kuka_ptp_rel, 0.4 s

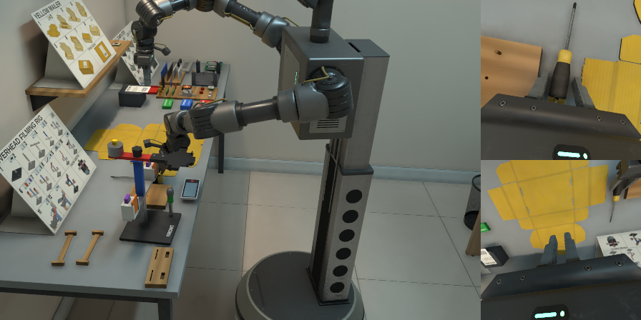R joints 118 27 -130 73 -72 31 140, 619 -341 298, 0 0 -100, 13 99 0, 15. L joints 74 -10 -111 61 -48 -31 143, 613 -78 19, 50 -12 -86, -24 -97 0, 47. Torso joints 771. Base. Camera 519 1489 1002, -13 -85 -50, -99 13 4

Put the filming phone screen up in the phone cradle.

R: PTP_REL {A1 0.01, A2 0.00, A3 0.02, A4 0.05, A5 -0.01, A6 -0.02, A7 0.04}
L: PTP_REL {A1 1.66, A2 1.02, A3 1.63, A4 3.14, A5 -2.42, A6 -0.56, A7 1.19}
